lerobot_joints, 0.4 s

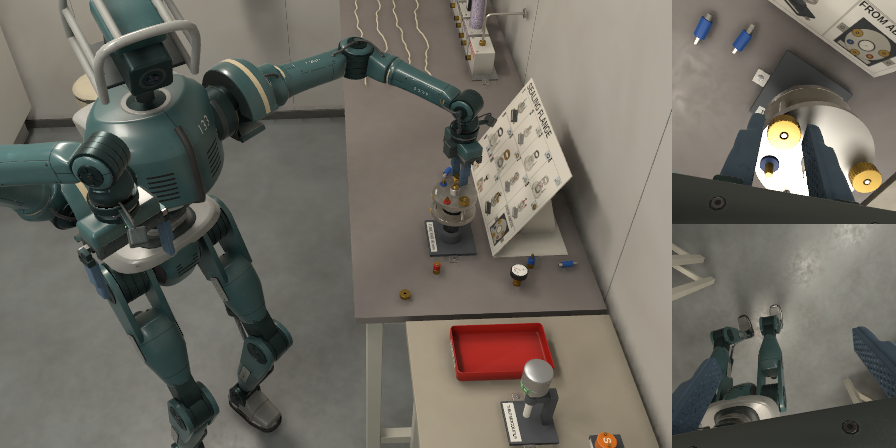R joints -16 139 41 92 -42 101 -148, 388 -278 543, 0 0 -100, 0 -100 0, 110. L joints 56 83 -64 75 -92 82 55, 391 600 179, 0 0 -100, 90 -44 0, 33. Torso joints 437. Base. Camera 1142 -597 1337, -51 51 -69, 73 69 -3
{"right_j1.pos": -16.3, "right_j2.pos": 139.3, "right_j3.pos": 41.4, "right_j4.pos": 91.6, "right_j5.pos": -41.8, "right_j6.pos": 100.6, "right_j7.pos": -148.1, "right_grip.pos": 100, "left_j1.pos": 56.3, "left_j2.pos": 83.5, "left_j3.pos": -63.9, "left_j4.pos": 75.5, "left_j5.pos": -91.8, "left_j6.pos": 81.5, "left_j7.pos": 55.5, "left_grip.pos": 30, "t1.pos": 437.1, "forward.pos": 0.0, "left.pos": 0.0, "turn_left.pos": 0.0}

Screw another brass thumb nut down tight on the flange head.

{"right_j1.pos": -16.3, "right_j2.pos": 139.3, "right_j3.pos": 41.4, "right_j4.pos": 91.6, "right_j5.pos": -41.8, "right_j6.pos": 100.6, "right_j7.pos": -148.1, "right_grip.pos": 100, "left_j1.pos": 56.0, "left_j2.pos": 83.4, "left_j3.pos": -63.6, "left_j4.pos": 75.5, "left_j5.pos": -91.9, "left_j6.pos": 81.6, "left_j7.pos": 66.5, "left_grip.pos": 30, "t1.pos": 437.1, "forward.pos": 0.2, "left.pos": -0.1, "turn_left.pos": 0.0}
